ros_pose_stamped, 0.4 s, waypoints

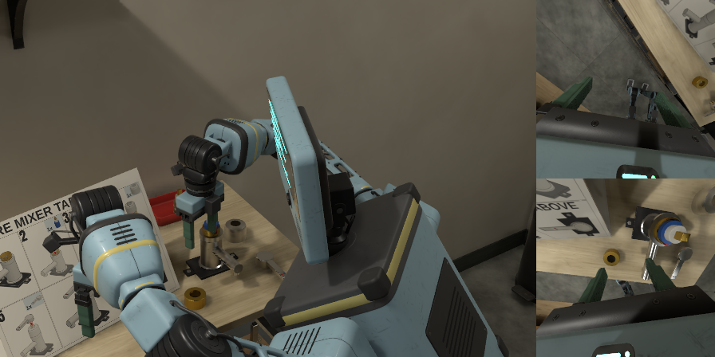R 478 -112 155, 0 0 -100, -27 -96 0, 68. L 484 286 258, 0 0 -100, 0 -100 0, 110. Base. Camera -88 1168 1157, 26 -81 -52, -94 -33 4
right_pose: {position: {x: 0.4781, y: -0.1115, z: 0.1549}, orientation: {x: 0.991, y: -0.136, z: -0.002, w: 0.001}}
right_gripper: {position: 0.0678}
left_pose: {position: {x: 0.4838, y: 0.2865, z: 0.2576}, orientation: {x: -1.000, y: 0.000, z: 0.000, w: 0.000}}
left_gripper: {position: 0.1100}
base: {forward: 0.0000, left: 0.0000, turn_left: 0.000}

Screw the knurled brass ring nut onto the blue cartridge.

right_pose: {position: {x: 0.4694, y: -0.0610, z: 0.0525}, orientation: {x: 1.000, y: 0.031, z: -0.003, w: -0.002}}
left_pose: {position: {x: 0.4840, y: 0.2862, z: 0.2576}, orientation: {x: -1.000, y: 0.000, z: 0.000, w: 0.000}}
base: {forward: -0.0002, left: 0.0000, turn_left: 0.000}
